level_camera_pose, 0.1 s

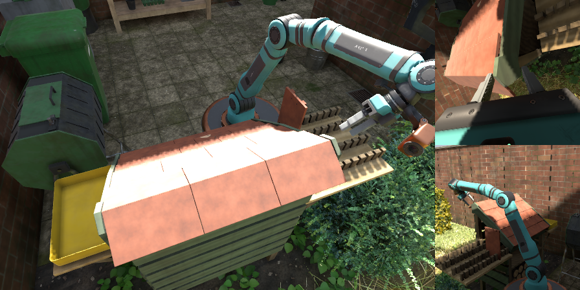R 403 540 537, -61 79 1, 77 58 26, 59. Base. Camera 1630, 0 75 66, 100 0 0
R601635384439579501577558526059 B500500500

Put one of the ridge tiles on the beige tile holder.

R599635372429570496563566542059
